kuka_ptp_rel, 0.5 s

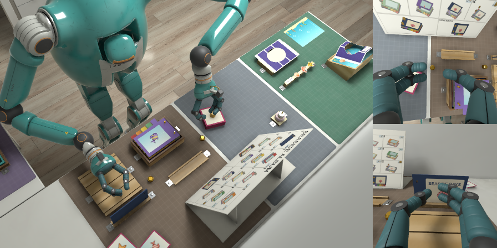R joints 7 41 -22 113 -51 -32 172, 525 -292 884, 100 2 -3, 2 -100 9, 12, tips 0 -15 146, 12 14 146, -12 14 146. L joints 95 58 -82 114 -115 66 -6, 523 102 962, 47 -14 -87, -3 -99 14, 28, tips 0 23 130, 12 -22 131, -12 -22 131. Torso joints 473. Base. Camera 913 -425 2016, -34 36 -87, 65 76 6

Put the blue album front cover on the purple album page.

R: PTP_REL {A1 -1.79, A2 -7.37, A3 5.93, A4 -3.13, A5 -2.95, A6 6.46, A7 0.49}
L: PTP_REL {A1 -0.14, A2 -0.10, A3 -0.07, A4 -0.12, A5 -0.03, A6 -0.08, A7 -0.03}
L: GRIP(27.8)
